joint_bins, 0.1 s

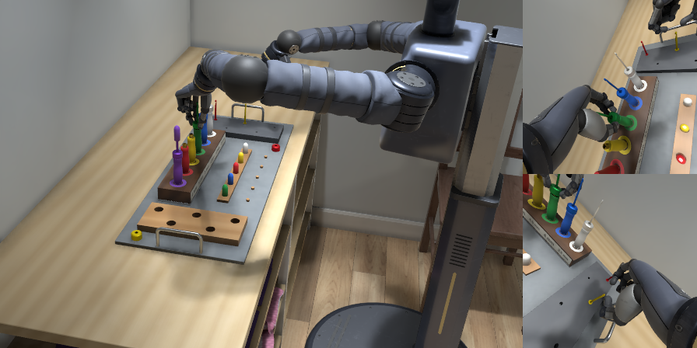R joints 67 52 -73 103 -123 51 -152, 596 -174 103, 11 6 -99, 87 47 12, 13, tips 17 27 106, 18 66 108, 6 44 74, -10 40 66, -21 39 59. L joints 103 35 -112 95 76 -44 37, 611 99 141, 1 3 -100, -85 53 1, 16, tips 16 -31 124, 24 -63 125, 7 -62 125, -10 -41 57, -22 -41 52. Torso joints 682. Base. Camera -101 1437 854, 32 -81 -50, -92 -39 5

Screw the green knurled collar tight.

128 128 128 128 128 128 128 35 128 128 128 128 128 128 128 128 128 128 128 128 128 128 128 122 130 136 120 153 128 78 4 128 128 128 128 128 128 128 128 128 128 128 128 128 127 127 128 128 128 128
